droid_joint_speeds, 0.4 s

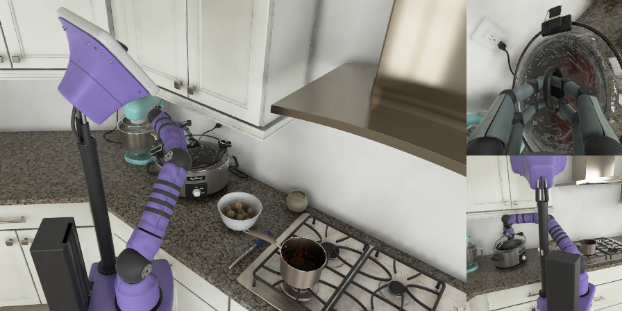R joints -54 51 65 66 93 -75 27, 249 690 1188, 53 43 -73, 13 -89 -43, 2, tips 18 -3 145, 18 15 145, -18 11 144, -18 1 142. Torso joints 590. Camera 248 -919 2159, 11 83 -55, 99 -10 4

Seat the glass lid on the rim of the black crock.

[-0.15, 0.15, -0.03, -0.38, -0.03, 0.05, -0.29, 1.00, 0.000, 0.000, 0.000, 0.000, 0.000, 0.000, 0.000, 0.000, 0.000, 0.000, 0.000, 0.000, 0.000]
